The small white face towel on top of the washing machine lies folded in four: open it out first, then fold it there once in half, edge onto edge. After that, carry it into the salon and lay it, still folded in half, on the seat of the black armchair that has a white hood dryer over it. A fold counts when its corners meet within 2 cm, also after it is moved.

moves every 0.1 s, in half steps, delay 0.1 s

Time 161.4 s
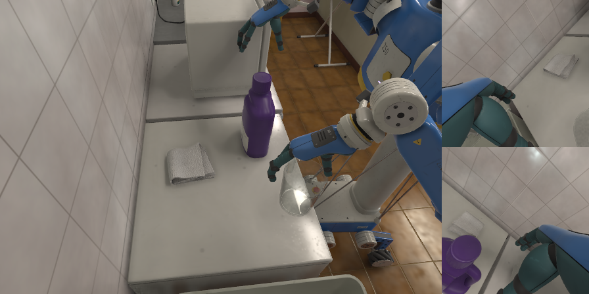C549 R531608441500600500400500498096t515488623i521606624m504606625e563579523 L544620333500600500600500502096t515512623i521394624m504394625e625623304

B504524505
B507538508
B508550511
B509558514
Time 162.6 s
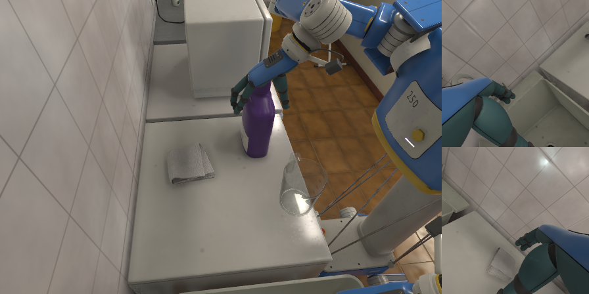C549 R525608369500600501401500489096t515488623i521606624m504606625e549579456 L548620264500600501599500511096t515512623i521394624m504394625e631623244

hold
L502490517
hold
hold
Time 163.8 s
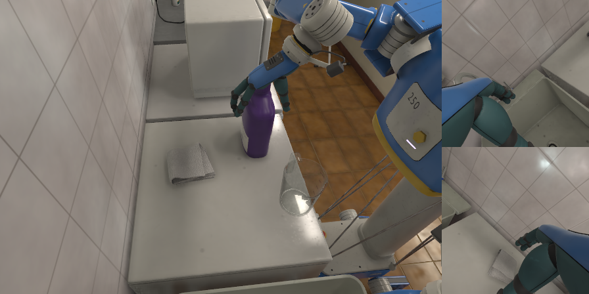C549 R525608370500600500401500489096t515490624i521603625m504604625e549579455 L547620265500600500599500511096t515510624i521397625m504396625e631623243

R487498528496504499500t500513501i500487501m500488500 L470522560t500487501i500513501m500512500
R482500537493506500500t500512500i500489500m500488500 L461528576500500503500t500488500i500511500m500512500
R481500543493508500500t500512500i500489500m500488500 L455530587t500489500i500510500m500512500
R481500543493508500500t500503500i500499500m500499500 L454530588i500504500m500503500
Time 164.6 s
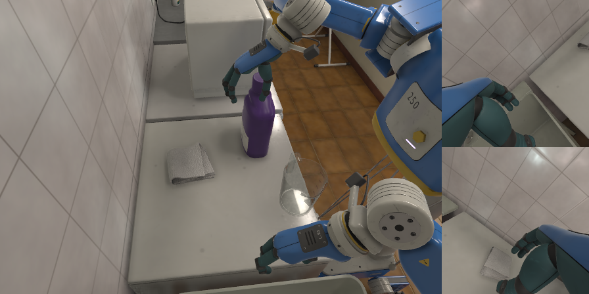C549 R517608384501600491400500498052t515515625i521581626m504584625e555583469 L530633296499600500599501511049t516483624i521420626m504417625e609626250

R482500541492508501500m500498500 L454532588499500502500t500507500i500497500
R482498541492508501500 L454532588
R482500541492508501500 L454532588499500504500i500497500
R481500543493508500500 L454532588
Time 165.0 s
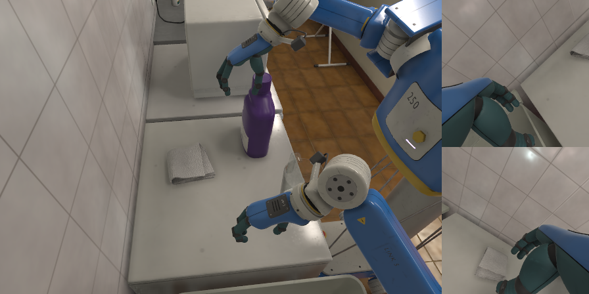C549 R513609392500599485400500503054t515513625i521581626m504582625e559585476 L520640313498600499599502511057t515489624i521417626m504417625e595630260

R482500541493506500500 L455534587
R482498541494506501500 L455534587
R481498538493508502500 L455532587500502503500
R481500538493508502500e526500529 L454532588
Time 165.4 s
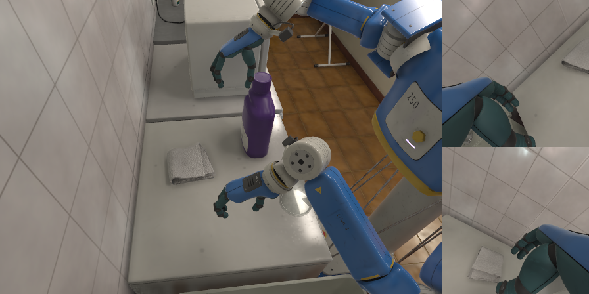C549 R508609400499598481400500508054t515513625i521581626m504582625e564586482 L510647331497600499599503510058t515490624i521417626m504417625e584634273

R481500538492508501500 L454532585
R482500541493508500500 L454532585500500503500
R482498541493508500500 L454534585
R481498538493506502500 L455534587500500503500
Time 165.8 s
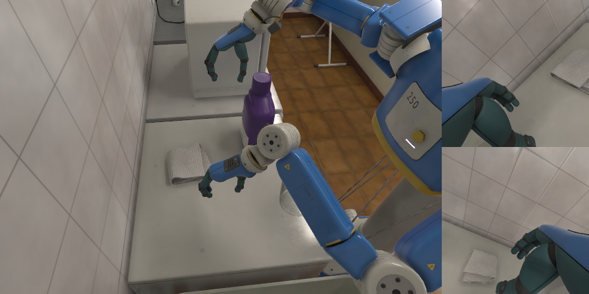C549 R504609407497597476401501513054t515513625i521581626m504582625e569586487 L500655348496600499599504510058t515490624i521417626m504417625e575635287

R481498538493506502500 L455532587
R482500537493508502500 L455532587500502503500
R482498537492508501500 L454534585
R482500537492508501500 L453532583500500503500
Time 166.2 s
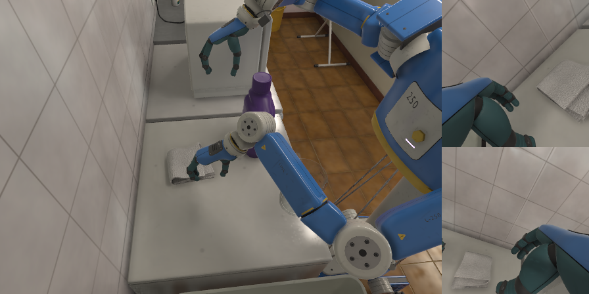C549 R500610415495596471402500518054t515513625i521581626m504582625e573587491 L491662365495600499599505509058t515490624i521417626m504417625e569634304

R482500537493506502500 L455530581502500504500
R485500534493506502500 L458528576
R487498528496506502500 L467524560500500503500
R491496518497504500500 L478516543500500503500
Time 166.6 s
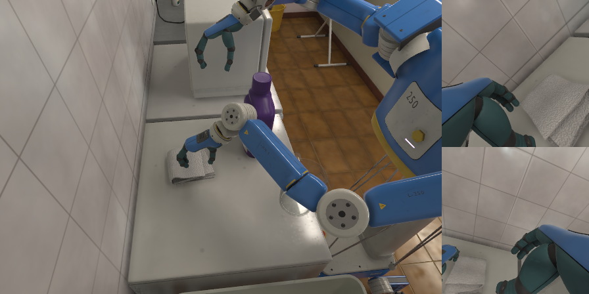C549 R496610422493594467403500523054t515513625i521581626m504582625e577587494 L482668381494600499599506509058t515490624i521417626m504417625e565631321

R497496508 L489508522
hold
hold
hold
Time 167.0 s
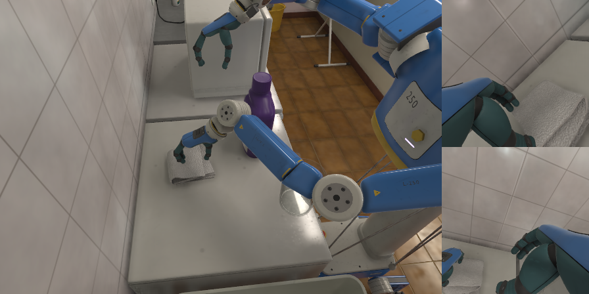C549 R495610424492594466403500523054t515513625i521581626m504582625e578587494 L480670384493600499599507509058t515490624i521417626m504417625e565630324

hold
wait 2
R505494496 L504494495
L504492495
hold
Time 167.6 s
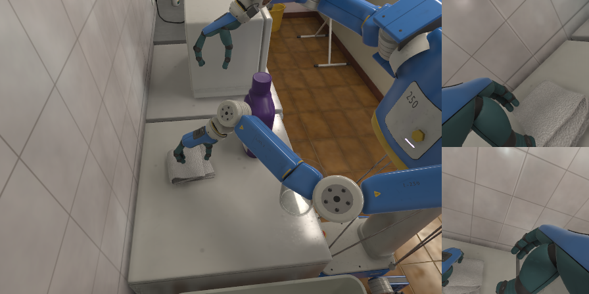C549 R495610423492594466403500523054t515513625i521581626m504582625e578587494 L480669384493600499599507509058t515490624i521417626m504417625e565630324

hold
hold
L504518495
L504538491
L506556489500502500500e510518497
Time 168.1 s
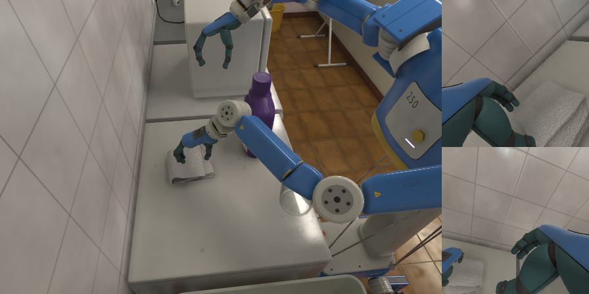C549 R495610423492594466403500523054t515513625i521581626m504582625e578587494 L480672383493600499599507509058t515490624i521417626m504417625e566632323

L503554492e508514499
L504550495
L502540497
L504524498
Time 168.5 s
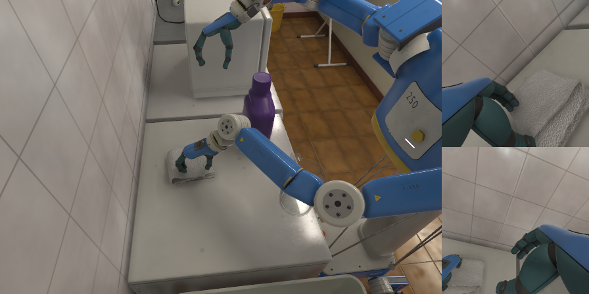C549 R495610423492594467403500523054t515513625i521581626m504582625e578587494 L481682382493600499599507508058t515490624i521417626m504417625e568635324

hold
hold
hold
R502498497
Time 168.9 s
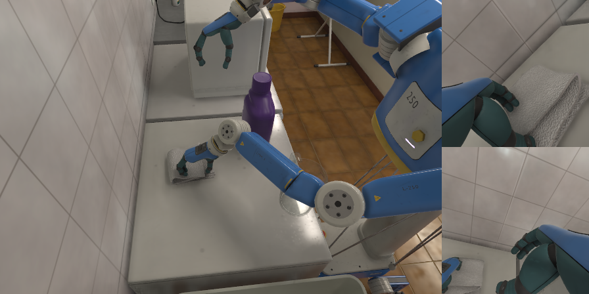C549 R495610423492594466403500523054t515513625i521581626m504582625e578587494 L481685382493600499599507508058t515490624i521417626m504417625e568635324

hold
L501500498t499500500
L502502497
hold
L502502497
L501502498
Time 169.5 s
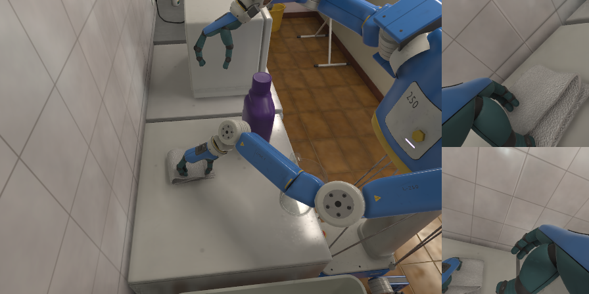C549 R495610423492594466403500523054t515513625i521581626m504582625e578587494 L481685382493600499599507508058t515489624i521417626m504417625e568635324

Lt500495500i500505500m500505500
L501502498
L502504497t500495500m500505500
Lt500496500i500505500m500505500
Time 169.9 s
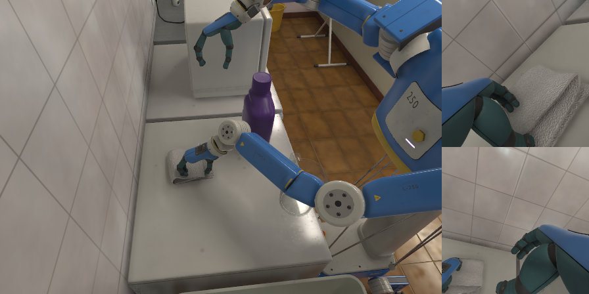C549 R495610423492594466403500523054t515513625i521581626m504582625e578587494 L480685382493600499599507509052t515487624i521420626m504420625e568635324

Lt500496500i500505500m500505500
Lt500496500i500505500m500505500
L501504498t500496500i500506500m500505500
Lt500496500i500506500m500505500
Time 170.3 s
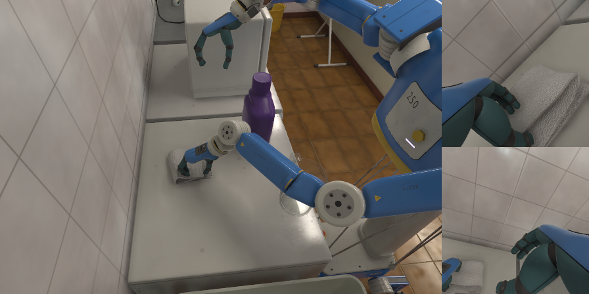C549 R495610423492594466403500523054t515513625i521581626m504582625e578587494 L481685382493600499599507508045t515484624i521424626m504424625e568636324

L502504497t500495500i500506500m500505500
Lt500499500i500507500m500506500
L502506497i500507500
Li500508499m500506499
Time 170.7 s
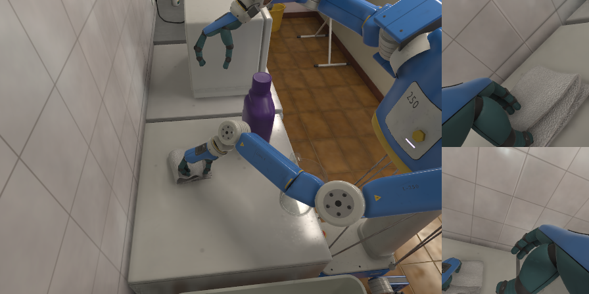C549 R495610423492594466403500523054t515513625i521581626m504582625e578587494 L480685382493600499599507508041t515484625i521428626m504427626e568635324

L504504498t500499500i500509499m500507499
Li500509499
Lm500506500
Lm500501500
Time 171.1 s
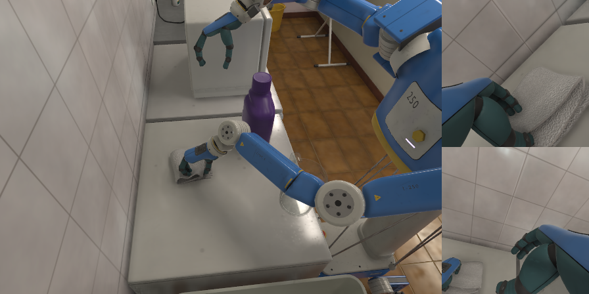C549 R495610423492594466403500523054t515513625i521581626m504582625e578587494 L480685382493600499599508508039t515486625i521434626m504431626e568635324

Lt501485498i500509497m500505498
Lt502472494i499517494m500509496
Lt503463490i499523491m500513495
Li499518493m500511496
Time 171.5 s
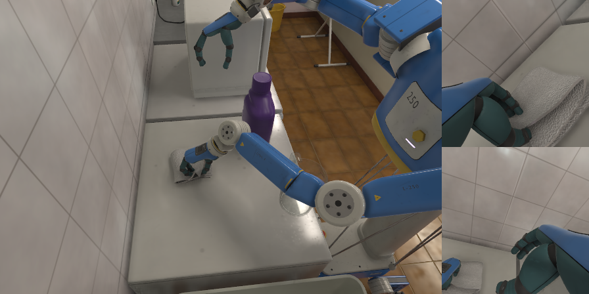C549 R496610423492594466403500523054t515513625i521581626m504582625e578587494 L481685382493600499599507508008t516466621i520447622m504439623e568636324

Lt502481493i500513495m500508498
Lt502482493i499514495m500507499
Lt502480492i499515494m501507498
Lt502478492i499517494m501508498
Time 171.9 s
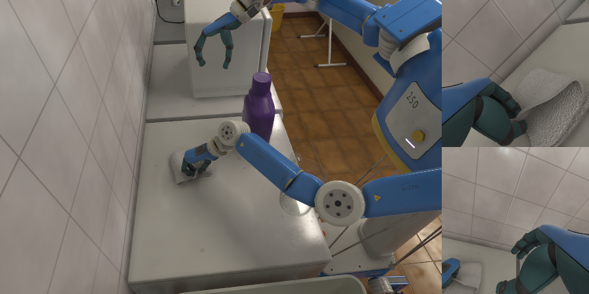C549 R495610423492594466403500523054t515513625i521581626m504582625e578587494 L481685382493600499599507508003t515465622i518448623m504444623e568636324

Lt504478491i502518493m501508498
Lt504476490i502519492m500509497
Lt504474489i501520492m500509497
Lt503473489m500509497
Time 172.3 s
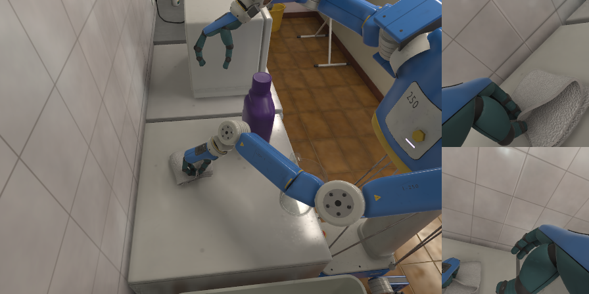C549 R495610423492594467403500523054t515513625i521581626m504582625e578587494 L480685382493600499599507508003t516466623i520450624m505447623e568635324

Li499520491m500509496
L504506498t503470488i498520490m500510496
R501496498 L504496498i498520490
R501492498 L504476498t503469487i498521490
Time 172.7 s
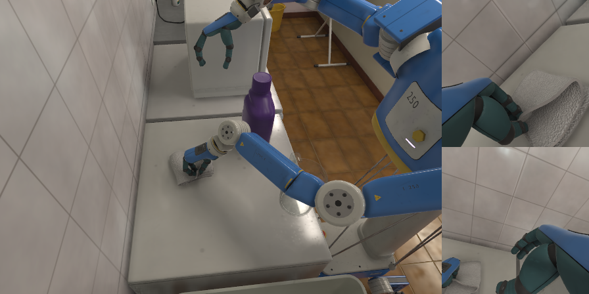C549 R495610423492594466403500523054t515513625i521581626m504582625e578587494 L480685382493600499599507508002t516467624i521451625m504449624e568635324

R501488496499502502500 L504444495500498500500m501510495
R503484492 L504412488500496500500t503468486i497522489m501510495
R508484483496502502500 L507390478500492500500t503467486
R510484473494504501500 L510384463500488500500m500510495
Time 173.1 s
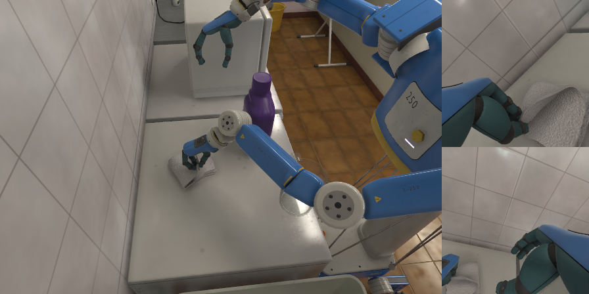C549 R495608422491593465403500524054t515513625i521581626m504582625e577587494 L481670380493600499599507511001t516468624i521453625m505451624e566632321

R512488464492506501500 L513388452501482498500t503465485e482462471
R512488457490506503500 L514394441500478497500m501510495
R512490454489508504500 L513396435500476497500t504465485m503510495
R512490454489508504500 L515398436500476497500
